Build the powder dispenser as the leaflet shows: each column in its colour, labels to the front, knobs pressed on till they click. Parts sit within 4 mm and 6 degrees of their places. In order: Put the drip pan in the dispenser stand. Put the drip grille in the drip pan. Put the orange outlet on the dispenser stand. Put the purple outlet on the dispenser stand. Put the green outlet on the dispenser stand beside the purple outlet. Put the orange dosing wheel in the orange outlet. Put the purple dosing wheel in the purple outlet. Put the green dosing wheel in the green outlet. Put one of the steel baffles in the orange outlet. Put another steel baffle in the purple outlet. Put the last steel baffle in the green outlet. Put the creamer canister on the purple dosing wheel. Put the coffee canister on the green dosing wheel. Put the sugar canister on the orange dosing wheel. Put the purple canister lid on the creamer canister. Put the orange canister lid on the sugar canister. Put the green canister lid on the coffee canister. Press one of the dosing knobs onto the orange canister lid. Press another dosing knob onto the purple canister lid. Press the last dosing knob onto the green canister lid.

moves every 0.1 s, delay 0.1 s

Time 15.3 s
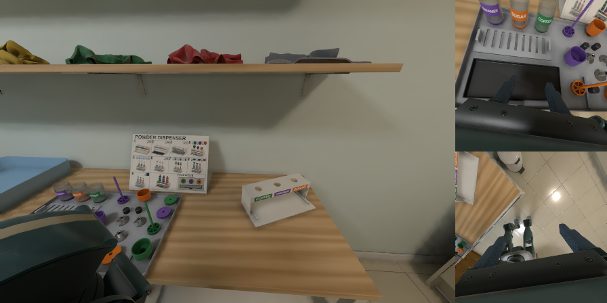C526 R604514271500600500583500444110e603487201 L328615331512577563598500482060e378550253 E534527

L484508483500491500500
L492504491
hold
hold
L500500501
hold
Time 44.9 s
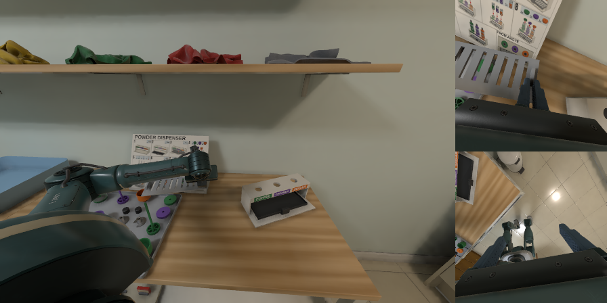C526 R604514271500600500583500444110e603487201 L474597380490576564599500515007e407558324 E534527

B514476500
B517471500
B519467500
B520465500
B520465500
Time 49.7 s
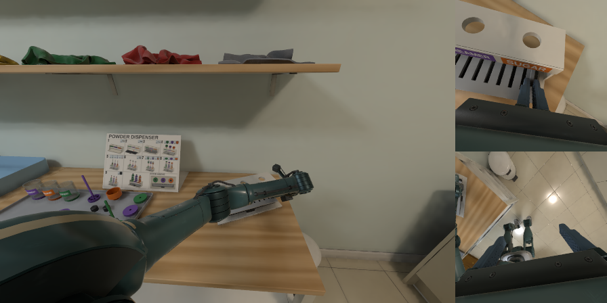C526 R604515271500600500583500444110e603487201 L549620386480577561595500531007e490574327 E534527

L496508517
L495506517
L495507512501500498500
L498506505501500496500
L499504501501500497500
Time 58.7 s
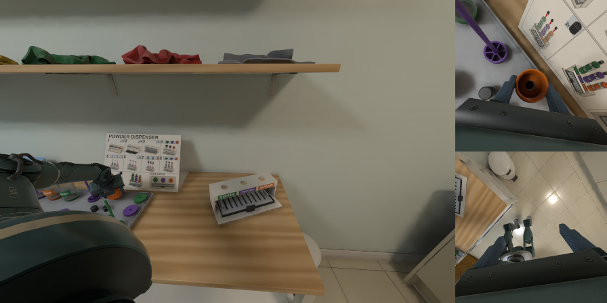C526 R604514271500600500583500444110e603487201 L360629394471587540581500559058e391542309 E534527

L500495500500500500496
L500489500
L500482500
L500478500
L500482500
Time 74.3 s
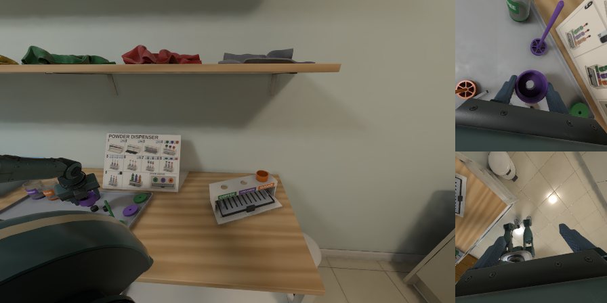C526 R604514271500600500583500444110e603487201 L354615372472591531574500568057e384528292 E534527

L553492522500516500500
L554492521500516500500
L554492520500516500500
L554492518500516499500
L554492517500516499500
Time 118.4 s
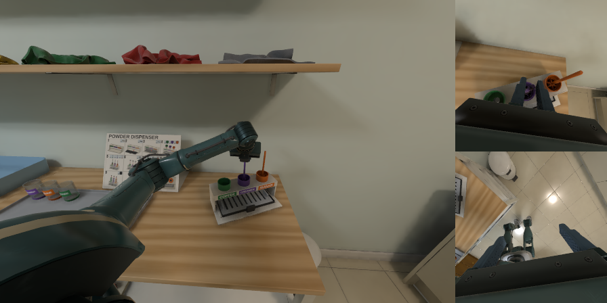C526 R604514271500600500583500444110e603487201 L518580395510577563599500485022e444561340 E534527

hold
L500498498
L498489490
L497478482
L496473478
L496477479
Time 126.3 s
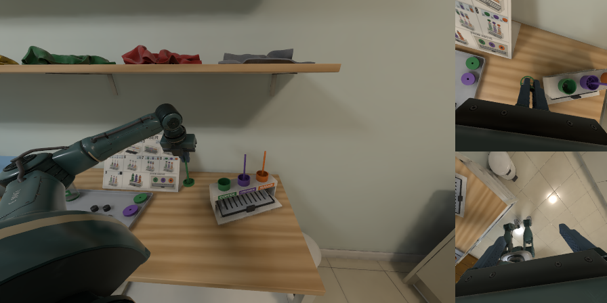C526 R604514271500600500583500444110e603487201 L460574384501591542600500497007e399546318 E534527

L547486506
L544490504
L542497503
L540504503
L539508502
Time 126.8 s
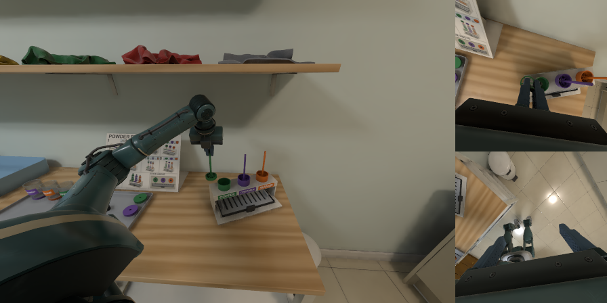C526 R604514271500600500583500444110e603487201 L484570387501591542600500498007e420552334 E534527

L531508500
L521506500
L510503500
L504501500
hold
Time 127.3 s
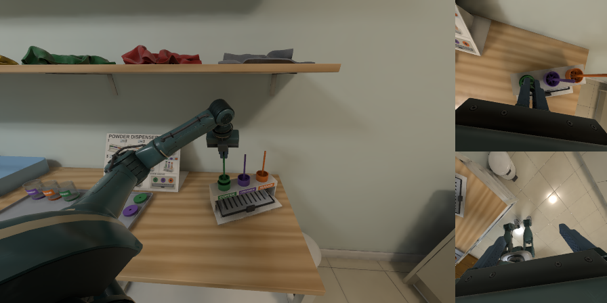C526 R604514271500600500583500444110e603487201 L495573387501591542600500498007e432555338 E534527

hold
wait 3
L499502500
L499504500
L499505500
L500506499
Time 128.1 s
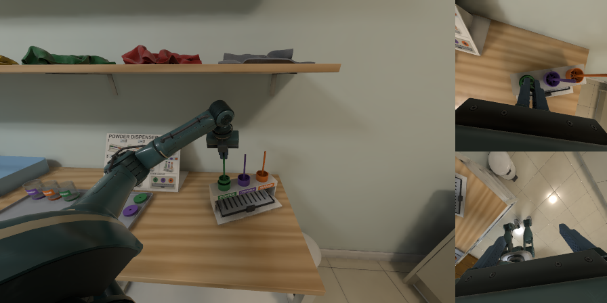C526 R604514271500600500583500444110e603487201 L495574387501591542600500497007e432555338 E534527

L500506500
L500506500
L500506500
L500506500
L500506500
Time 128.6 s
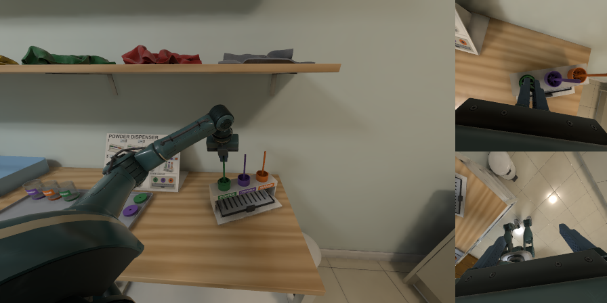C526 R604514271500600500583500444110e603487201 L495577387501591542600500497007e431556338 E534527

L500506500
L500506500
L500505500
L500505500
L500506500
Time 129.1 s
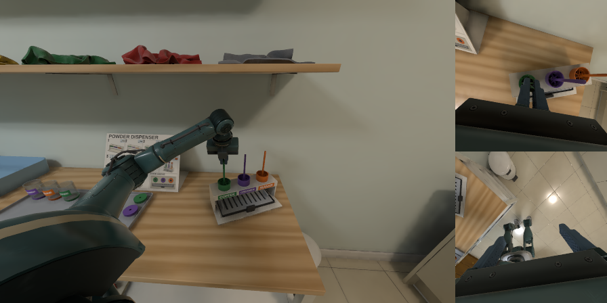C526 R604514271500600500583500444110e603487201 L495580387501591542600500497007e430557337 E534527

L500506500
L500505500
L500504500
hold
hold
L500502500
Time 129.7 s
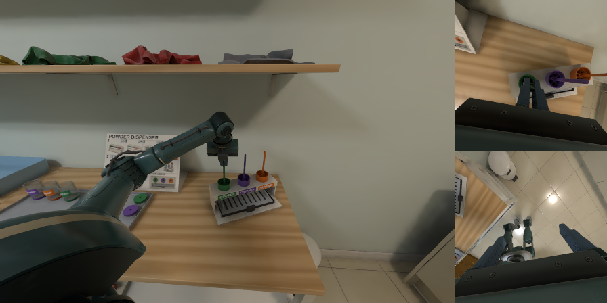C526 R604514271500600500583500444110e603487201 L495581387501590543600500498007e430558337 E534527

L500501500500500500515
L500500500
hold
hold
L500497499
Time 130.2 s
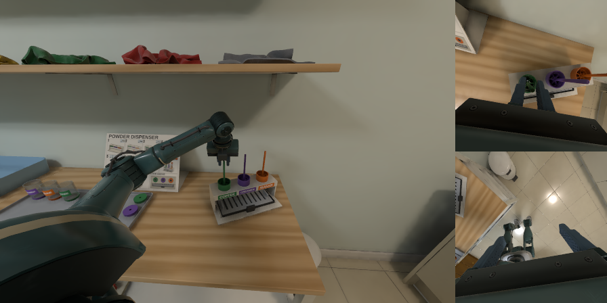C526 R604514271500600500583500444110e603487201 L495581387501590543600500498022e430558337 E534527

L499486494
L499475488
L499472486
L498477487e497488501
L490491490e487488497
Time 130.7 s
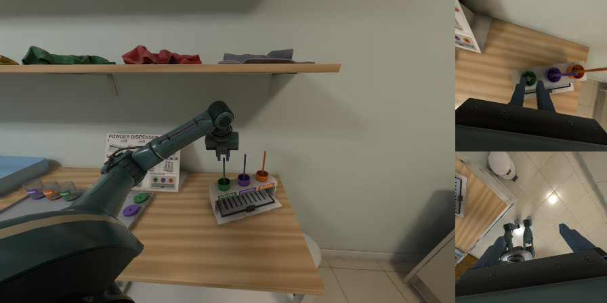C526 R604514271500600500583500444110e603487201 L495572383501590543600500497022e430555338 E534527

L478504492e475493491
L464514491e460498482
L454518489499500500516
L449520487
L447520486
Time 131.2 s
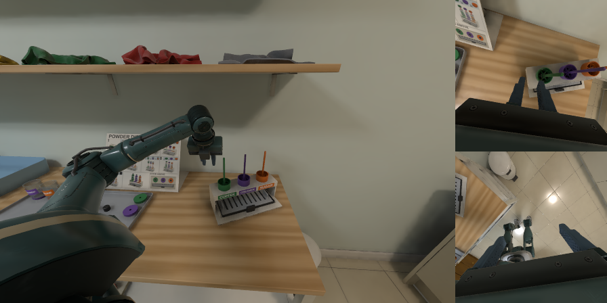C526 R604515271500600500583500444110e603487201 L479576377501591542600500498030e415552331 E534527

L447520486
L447520487500500500500
L446520488
L446520488
L446520489500498500500e478470452
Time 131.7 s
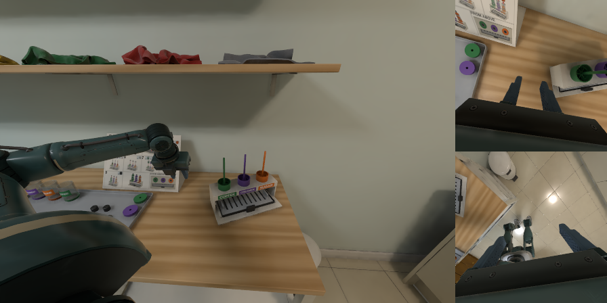C526 R604515271500600500583500444110e603487201 L451587370501591542600500497038e390538307 E534527

L446520489501495500500
L445520490501491500500
L444521490501487500500
L444521491502485500500
L444520491502486500500
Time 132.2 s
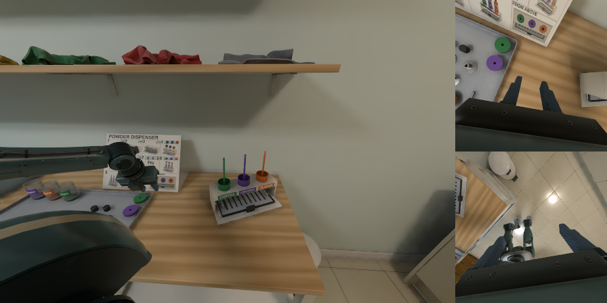C526 R604515271500600500583500444110e603487201 L422598365495590543599500512038e382525285 E534527

L444520491501486501500e498493480
L444520492501485501500
L444520493501485501500
L443520494501486501500
L443520496502486501500e498504497
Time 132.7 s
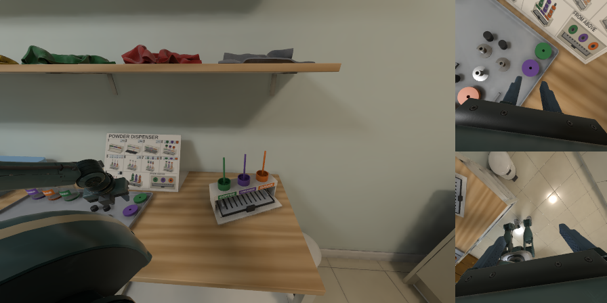C526 R604514271500600500583500444110e603487201 L393608360483589543593500537038e381520276 E534527

L444520497502486501500e498507501
L444521500501486501500e498510507
L445520502501486501500
L449518505501486501500
L455516508501488501500
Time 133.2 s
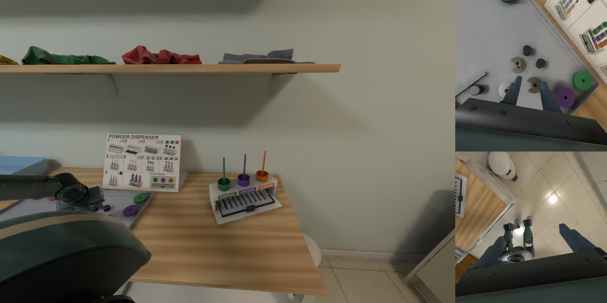C526 R604514271500600500583500444110e603487201 L364619360471587539581500559038e381524278 E534527

L466513509501491501500
L477509508501494501500
L489504505
L497501502500499500500
hold
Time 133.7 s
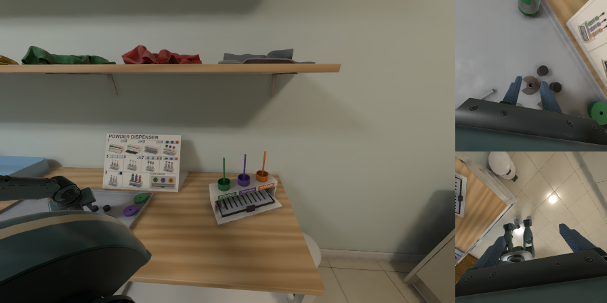C526 R604514271500600500583500444110e603487201 L350624363466587536573500568038e381529285 E534527

hold
hold
L501510501
L502520502
L502523502
L500518500
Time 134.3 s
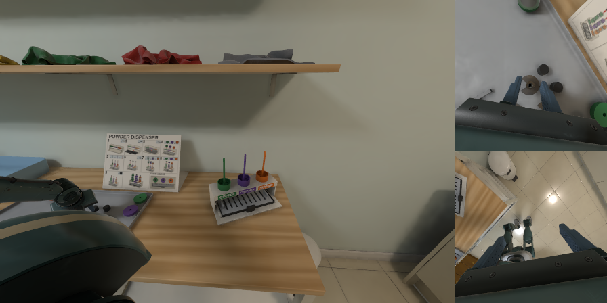C526 R604514271500600500583500444110e603487201 L351628364466587536573500569038e382531288 E534527

L500510499
hold
hold
L500500500500500500471
hold
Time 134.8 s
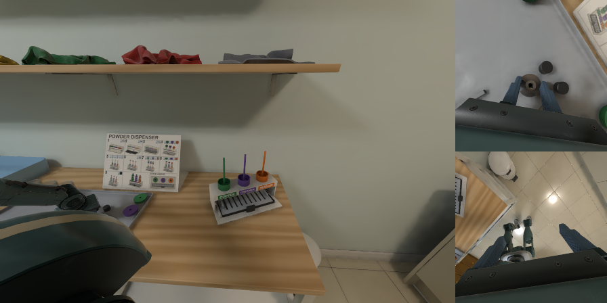C526 R604514271500600500583500444110e603487201 L351632364466587536573500569038e382533291 E534527

hold
hold
hold
hold
L500499500
L500495500
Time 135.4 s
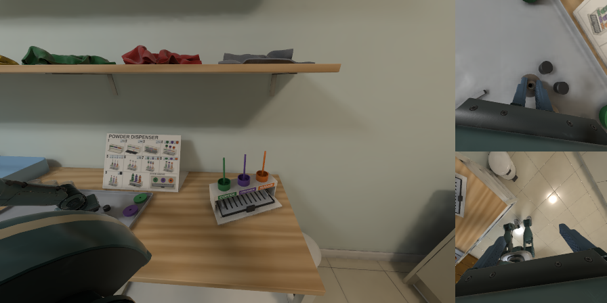C526 R604514271500600500583500444110e603487201 L351632364466587536573500569017e382533291 E534527

L500489500e497499492
L500482500
L500478500
L500483500
L500491500
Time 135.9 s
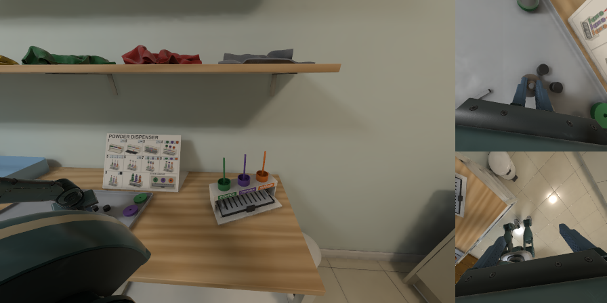C526 R604514271500600500583500444110e603487201 L351626364466587536573500569017e381530287 E534527

L500497500
hold
hold
hold
L514495506500502500500
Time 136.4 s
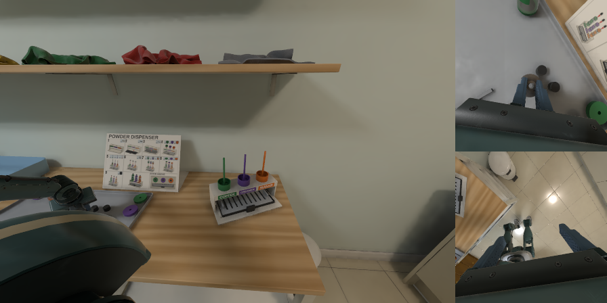C526 R604514271500600500583500444110e603487201 L351623364466587536573500569017e381529285 E534527

L529489513500505500500
L542485519500507500500
L549484522500508500500
L553484523500509500500e501505507
L552484522500510500500e501508508
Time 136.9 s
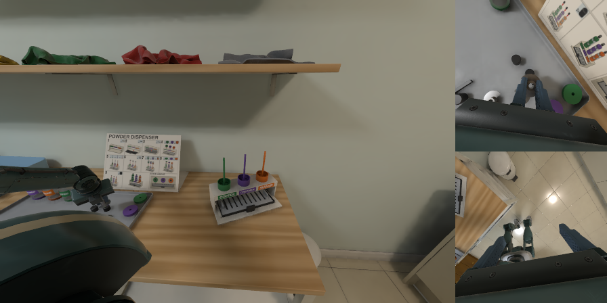C526 R604514271500600500583500444110e603487201 L369617372470587540580500561017e382528286 E534527

L553483523500510500500
L553483522500509500500
L553483521500509500500
L553483521500509500500
L553483520500509500500
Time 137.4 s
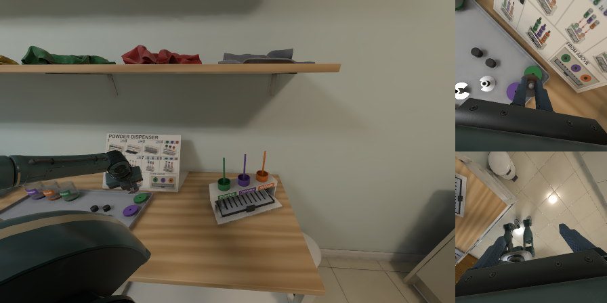C526 R604514271500600500583500444110e603487201 L397608383476587544589500546017e383532293 E534527

L553483520500509500500
L553483519500509500500
L554483519500509499500
L553483518500509500500
L553483518500509500500
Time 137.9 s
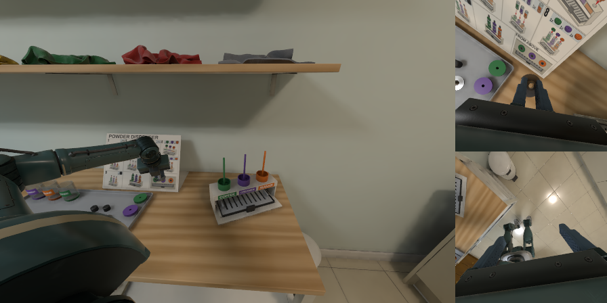C526 R604514271500600500583500444110e603487201 L425599393484587547595500531017e389539306 E534527

L554483517500509500500
L555483516500509500500
L555483515501509500500
L555483514500509500500e531507528
L555483513500509500500e534504527
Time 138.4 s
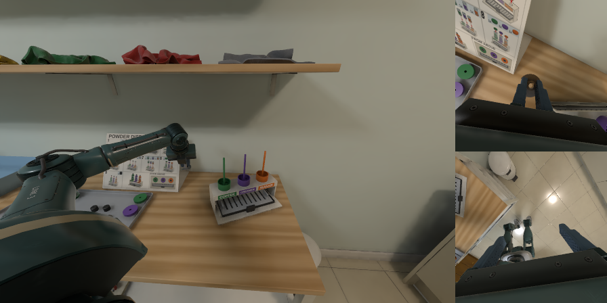C526 R604514271500600500583500444110e603487201 L453591402492587549599500516017e402548321 E534527

L555482512501509500500
L556484510500509500500
L556483509500509499500
L556482507500510499500
L556483505501509500500
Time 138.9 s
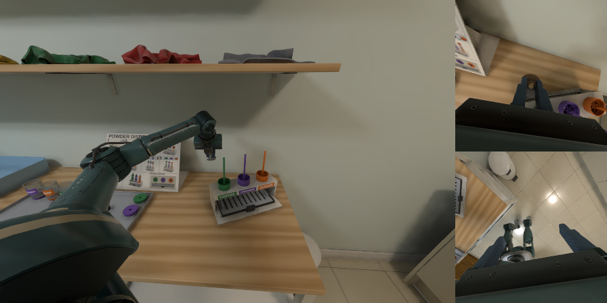C526 R604514271500600500583500444110e603486201 L482581408500587549600500499017e422550335 E534527

L556483502501509500500
L557483498500509500500
L556483494500509500500
L555483490500509500500
L549484486501509500500
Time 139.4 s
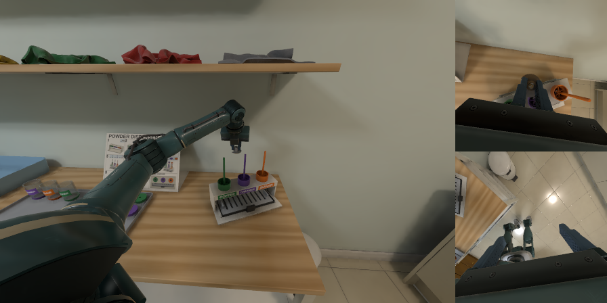C526 R604514271500600500583500444110e603487201 L512573407508587549598500483017e444547342 E534527

L542486483501508500500
L531490484500506500500
L521492487
L510496493500502499500
hold
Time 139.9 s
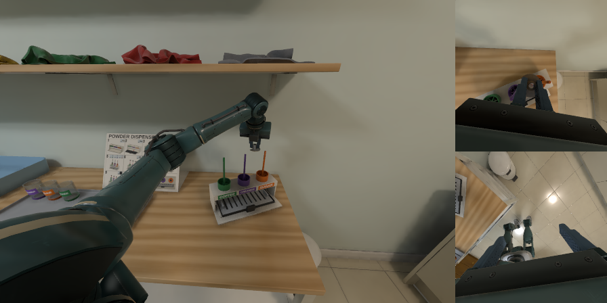C526 R604514271500600500583500444110e603487201 L529567400513587548596500473017e458544342 E534527

hold
hold
L500500500
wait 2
L510500501
L521501503
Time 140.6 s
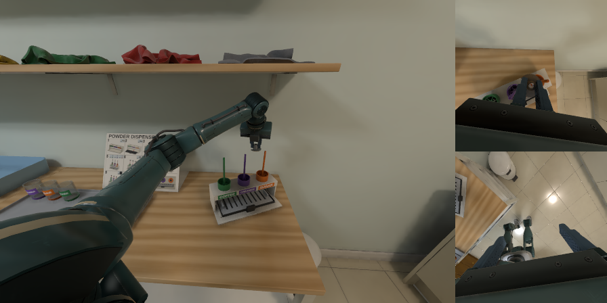C526 R604514271500600500583500444110e603487201 L529567400514587548596500472017e458544342 E534527

L526501503
L524501503
L516503502500500500500
L509506501
L503507501
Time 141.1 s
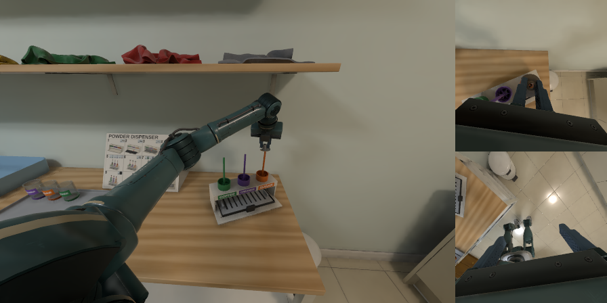C526 R604514271500600500583500444110e603487201 L540567401514587548596500472017e469543341 E534527

L501507500
L500507500
L500506500
L499504500
hold
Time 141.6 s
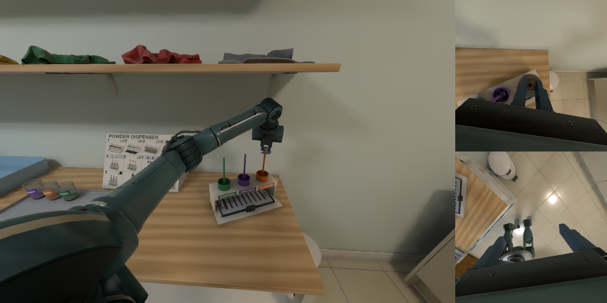C526 R604514271500600500583500444110e603487201 L541571401514587548596500472017e469544341 E534527

L500500500
hold
L501502500
L500512500
L499525500
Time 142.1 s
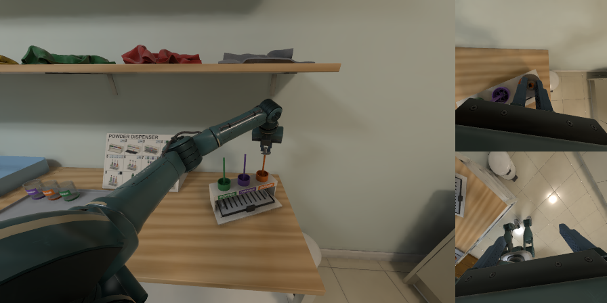C526 R604514271500600500583500444110e603487201 L541572401514587548596500472017e469545341 E534527

L499537501e493516500
L500542500e495517500
L500540500e496517499
L500535500
L500526500
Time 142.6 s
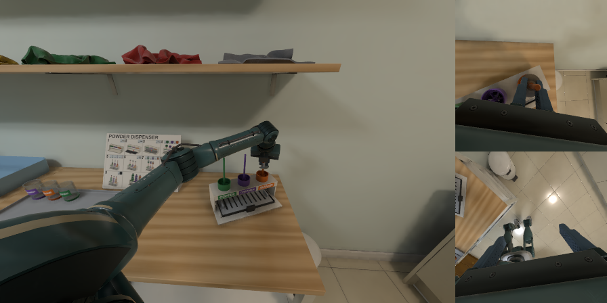C526 R604514271500600500583500444110e603487201 L541591401514587548596500472017e467553341 E534527

L500520500
L500513500
L500510500
L500507500
L500507500
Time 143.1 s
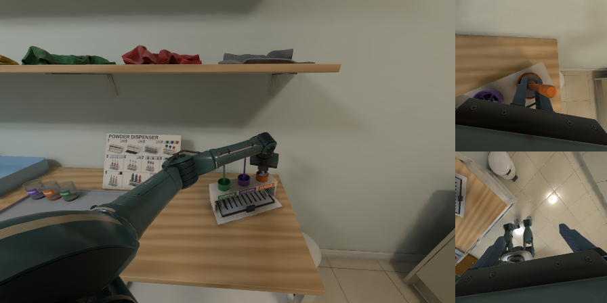C526 R604515271500600500583500444110e603487201 L541600401514587548596500472017e466558340 E534527

L500507500
L500506500
L500506500
L500505500
L500504500
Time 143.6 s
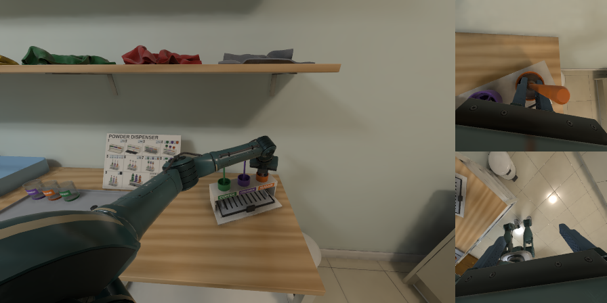C526 R604515271500600500583500444110e603487201 L541603401514587548596500471017e466559340 E534527

hold
hold
L500502500
L500501500500500500510
L500500500500500500507
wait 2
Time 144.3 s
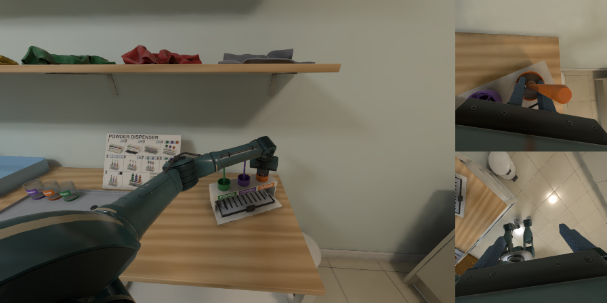C526 R604515271500600500583500444110e603487201 L541603401514587548596500471024e466559340 E534527

L499497499
L498487495
L496474490
L492461486
L487454485500500500514
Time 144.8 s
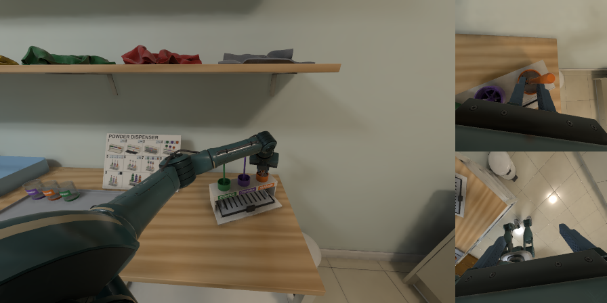C526 R604515271500600500583500444110e603487201 L540596398514586548596500472024e464557341 E534527

L483450485
L481451486
L482456488
L484463490
L484476491
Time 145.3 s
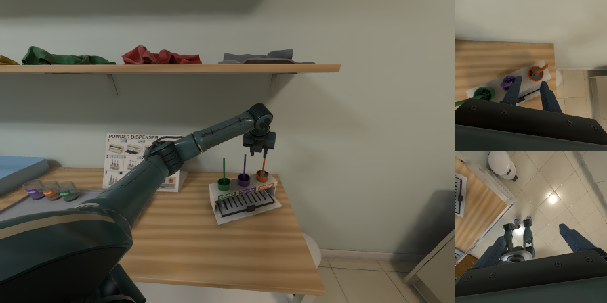C526 R604515271500600500583500444110e603487201 L531572391514586549596500472038e456549342 E534527

L480488490e481493500
L470497486
L459499481
L451500479
L448502480
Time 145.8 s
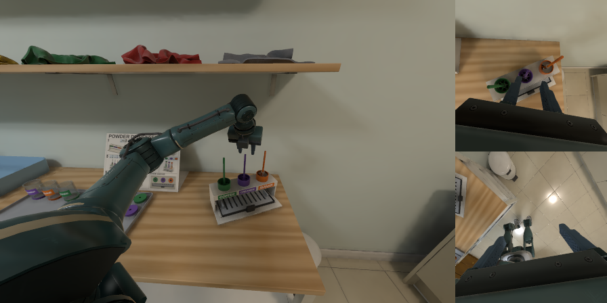C526 R604514271500600500583500444110e603487201 L516566384514586549596500472038e442546341 E534527

L449505482
L451509484
L451514485
L450519485
L449522485
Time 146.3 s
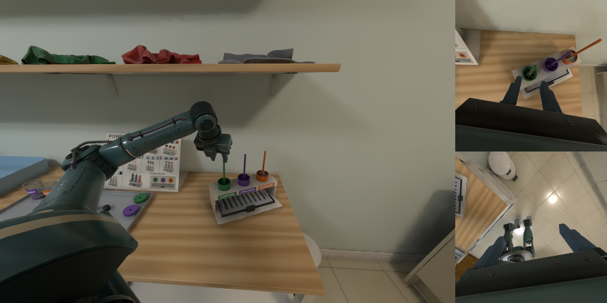C526 R604514271500600500583500444110e603487201 L489571375514586549596500472038e415547331 E534527

L449522486499499500500
L448521487499494501500
L447521488500489501500
L446522488500486500500
L446522488500484500500
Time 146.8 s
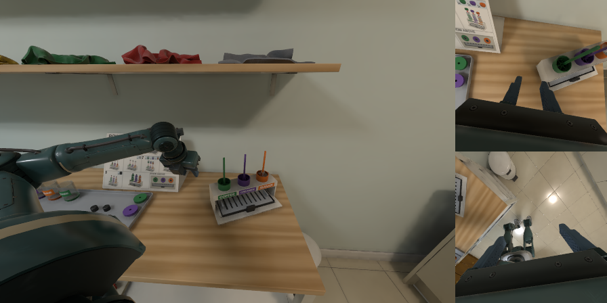C526 R604514271500600500583500444110e603487201 L462582368509586550598500482038e391541310 E534527

L446522488499483500500e480482458
L446522489499484500500e484486460
L446522489500484500500
L446522489500484500500
L446522488500483500500
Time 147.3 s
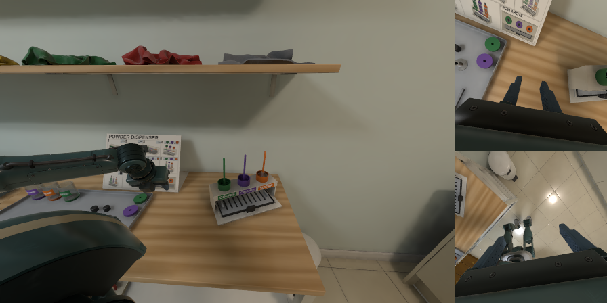C526 R604515271500600500583500445110e603487201 L434594362495587550599500511038e381532287 E534527

L445521489500483500500
L445521489500484501500e498492476
L445522489499484501500e498495479
L446522490500484500500e499497483
L446521490500484500500e499497486
